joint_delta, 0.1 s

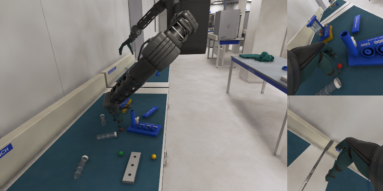R joints -16 131 -11 116 83 -17 49, 505 -427 327, 0 0 -100, 100 0 0, 96, tips 15 -12 123, 21 106 124, 4 106 125, -13 107 122. L joints 53 74 -97 98 122 -32 -85, 381 331 43, 0 0 -100, -24 97 0, 40, tips 15 -20 124, 23 -74 125, 6 -74 125, -10 -40 67. Torso joints 574. Base. Camera 98 1121 555, 16 -91 -38, -99 -15 -5

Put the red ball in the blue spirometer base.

R500500500500499500501500 L482481505473517501478493t500497500i500504500m500505500r500500500 B500500500
